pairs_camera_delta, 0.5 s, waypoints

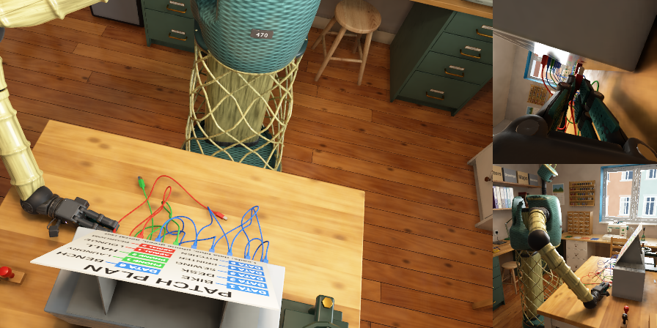R -393 187 1098, 93 36 -8, -12 49 86, 11. Base. Camera 1146, 12 -49 -86

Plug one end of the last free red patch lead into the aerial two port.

position x=-1 y=+4 z=-4 grip=-11 | base forward=+0 left=+0 turn_left=+0.0
